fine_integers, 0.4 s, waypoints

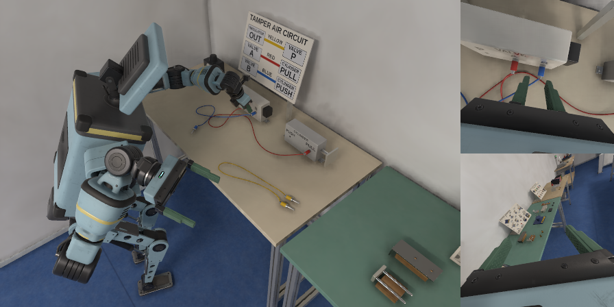R 271 -630 455, 69 -67 -26, -72 -67 -20, 110. L 677 100 87, 43 13 -90, 28 -96 0, 32. Base. Camera 191 -1105 1065, 22 68 -70, 94 -35 -4
27145,-62991,45539,19942,-10531,16613,11000,67721,9975,8714,-29624,-4242,-6935,3161,0,0,0

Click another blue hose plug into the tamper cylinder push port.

27130,-62947,45562,19938,-10530,16613,11000,65726,10299,9587,-30493,-232,-7130,3161,16,24,2
